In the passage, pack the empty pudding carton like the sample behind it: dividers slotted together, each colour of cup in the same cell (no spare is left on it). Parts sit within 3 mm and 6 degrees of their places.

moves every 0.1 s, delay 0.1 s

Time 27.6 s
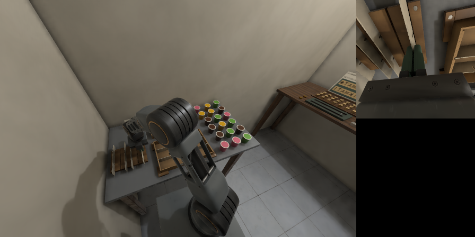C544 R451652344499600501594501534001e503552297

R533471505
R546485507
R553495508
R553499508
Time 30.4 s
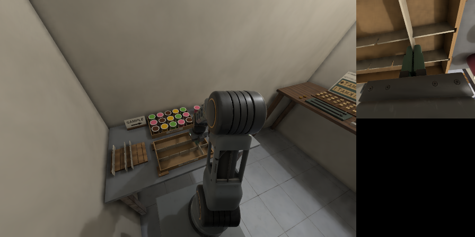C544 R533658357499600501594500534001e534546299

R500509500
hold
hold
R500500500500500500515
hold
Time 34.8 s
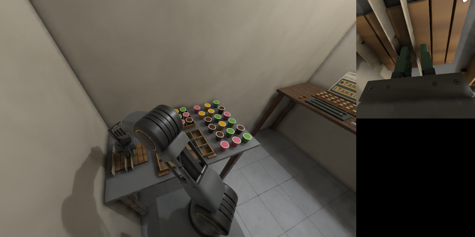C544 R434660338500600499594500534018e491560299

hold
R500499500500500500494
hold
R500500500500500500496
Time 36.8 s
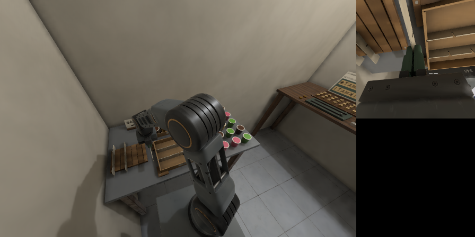C544 R470644343499600500594501534001e516545291

R555501508
R555501509
R555501509
R554501509
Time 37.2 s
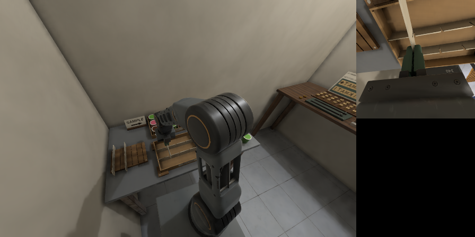C544 R490644347499600500594501534001e523543288

R553501509
R551501508
R545503507
R531509505
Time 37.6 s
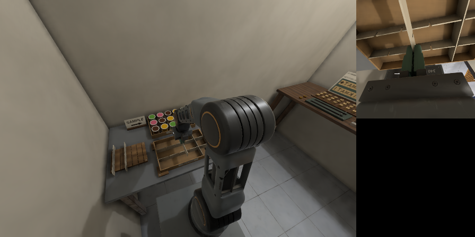C544 R511645350499600500594501534001e530542286

R516513503
R506510502
hold
hold
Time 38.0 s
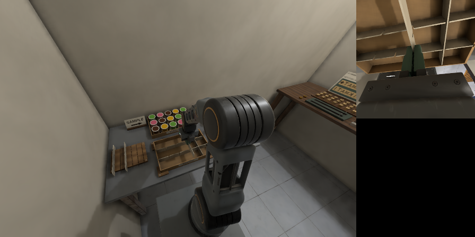C544 R518649351499600500594501534001e531542289

hold
R500506500
R500511500
R500512500
R500511500
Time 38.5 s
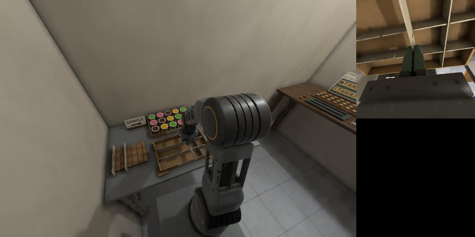C544 R518652351499600500594500534001e530543291

R500514499
R500517500
R500517500
R500515500
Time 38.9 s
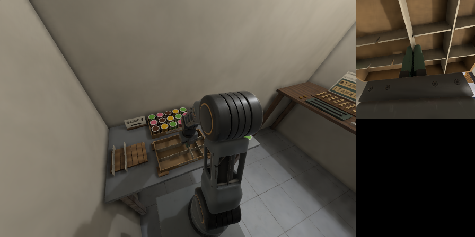C544 R518658351500600500594500534001e529545296

R500509500
hold
hold
R500501500500500500515
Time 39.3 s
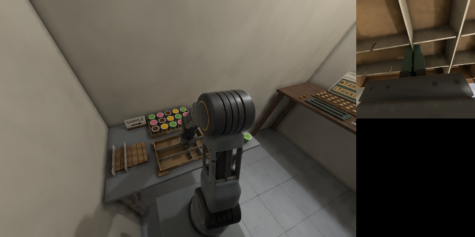C544 R518661351500600500594500534001e529545298

hold
hold
hold
hold
hold
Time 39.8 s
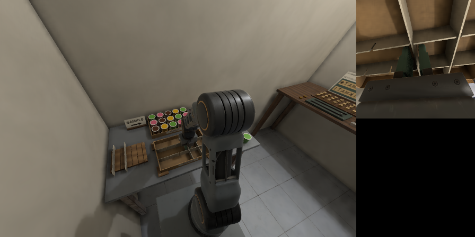C544 R518661351500600500594500534016e529546298

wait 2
R500489500
R499477500500500500514
R492466499
R483463497
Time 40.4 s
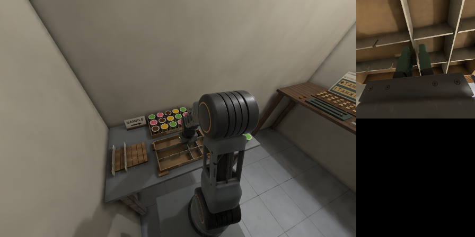C544 R518657351499600500594500534016e530544294

R469471495
R458484493
R450494492
R447499491
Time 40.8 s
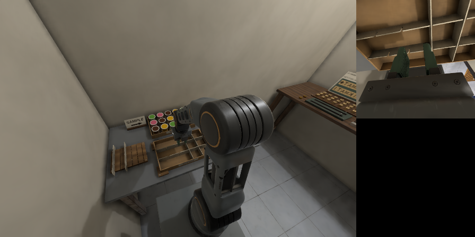C544 R506645349500600500594500534030e529542286

R447502491
R447503491
R447503491
R447503491
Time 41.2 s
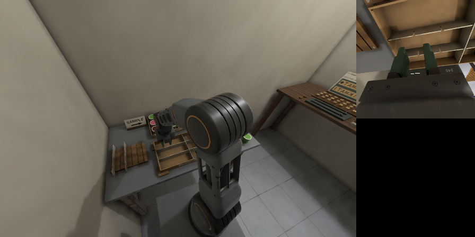C544 R481645345500600500594500534030e520544289

R446503491
R446503491
R446503491
R447503491
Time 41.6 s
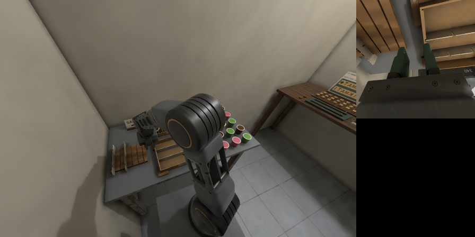C544 R459646341500600500594500534030e509548293

R447502491
R447503491
R450504492
R456506493
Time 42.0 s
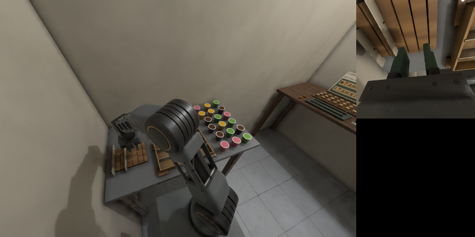C544 R438646337500600500594500534030e497555295

R471510496
R485514498
R496511500
R499504500
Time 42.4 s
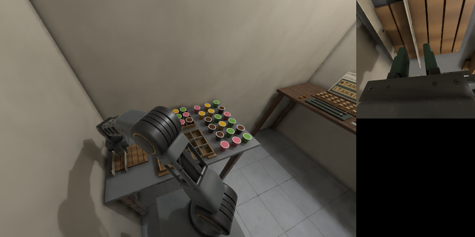C544 R427651335500600500594500534030e491559296

hold
hold
R500510500500500500494
R500520500
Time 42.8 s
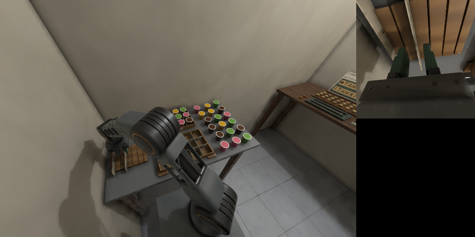C544 R427652335499600500594501534030e490560297

R500523500
R500519500500500500494
R501511500500500500494
R500504500
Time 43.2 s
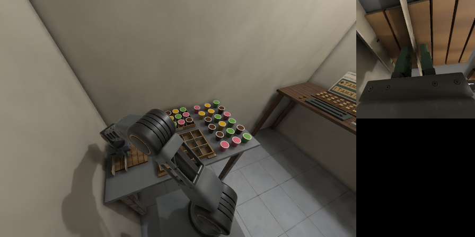C544 R427660335500600500594500534018e488563298

hold
R500500500500500500494
hold
R501500500500500500496
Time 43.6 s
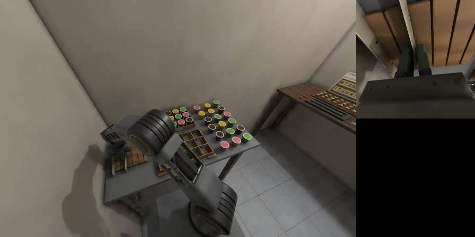C544 R427660335500600500594500534012e487563298

hold
R500500500500500500497
hold
hold
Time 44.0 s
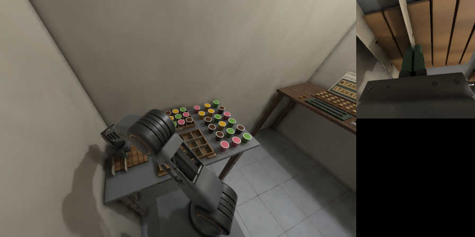C544 R427660335500600500594500534001e487563298

hold
R500488500500500500497
R502476500
R510464502
R521461503
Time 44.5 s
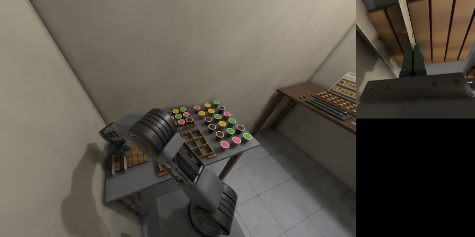C544 R427656335500600500594500534001e489561297

R536470505
R548486506
R555497508
R557500508
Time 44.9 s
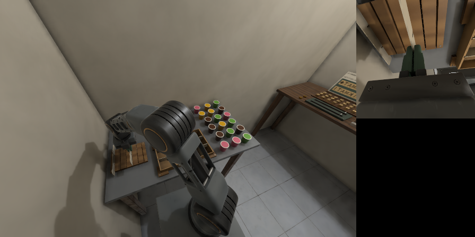C544 R443644337500600500594501534001e504550293

R558501508
R557501508
R557501508
R557501508
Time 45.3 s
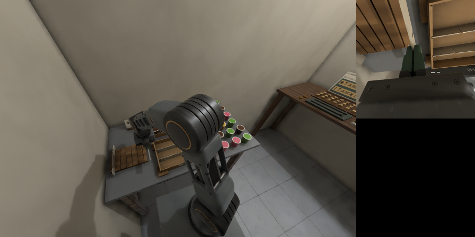C544 R467644341499600500594501534001e517545289

R556501508
R556501508
R553501507
R548503507
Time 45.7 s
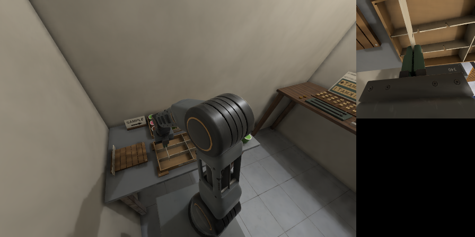C544 R491644344499600500594501534001e526542286

R533508505
R518513503
R507510501
R502504501
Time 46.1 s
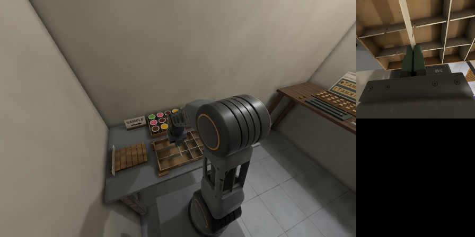C544 R503648346500600500594501534001e528542287

hold
hold
hold
R500505500
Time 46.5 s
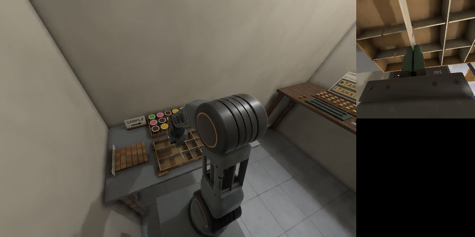C544 R503649346500600500594500534001e528542287

R500511500
R500513499
R500512500
R500514500
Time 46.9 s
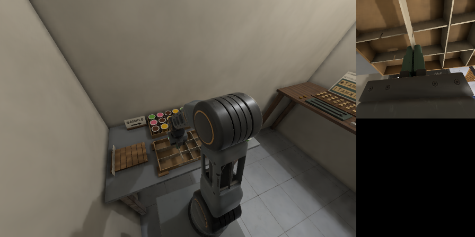C544 R503653346500600500594500534001e526543290

R501517500
R501517500
R500514500
R500509500
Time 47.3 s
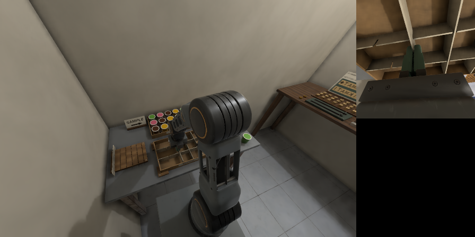C544 R503659346500600500594500534001e525545294

hold
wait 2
R500501500500500500515
hold
hold
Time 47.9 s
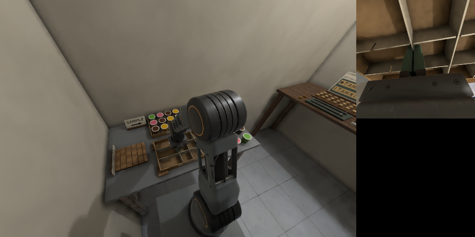C544 R503661346500600500594500534001e524545296

hold
hold
hold
hold
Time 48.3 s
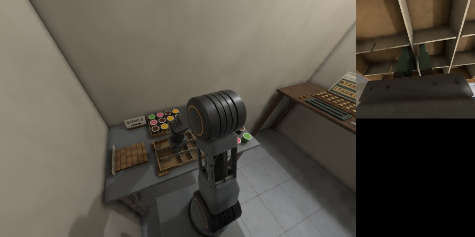C544 R503661346500600500594500534016e524545296

hold
R500489500
R499477500500500500514
R492466498
R483463497
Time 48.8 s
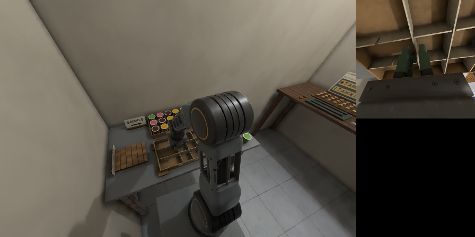C544 R502653346500600500594500534016e526543290

R469471495
R457484493
R449495492
R448500491
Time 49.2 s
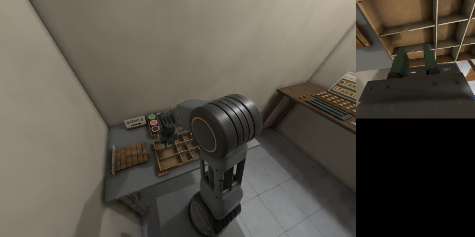C544 R488644343500600500594500534030e525542286

R448502491
R447503491
R447503491
R446503491500500501500
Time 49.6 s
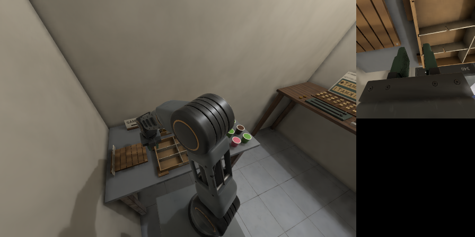C544 R464645339500600500594500534030e513546290

R447503491
R447503491
R446502491
R447502491
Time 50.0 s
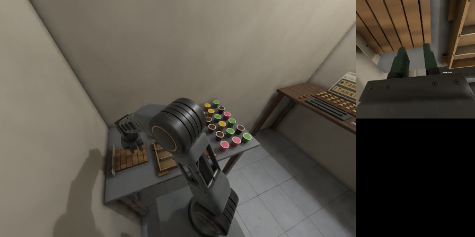C544 R442646335500600500594500534030e501551293

R447503491
R448503491
R450504492
R456505493
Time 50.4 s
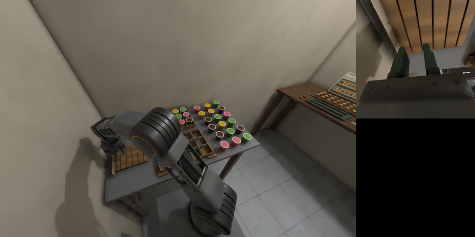C544 R422646331500600500594500534030e491558294

R472510495
R486514498
R496511500
hold
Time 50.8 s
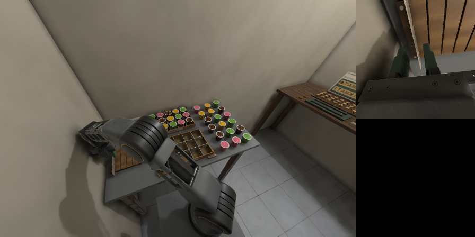C544 R412651329500600499594500534030e482567295

R501500500
hold
R500501500500500500494
R500510500
R500519500
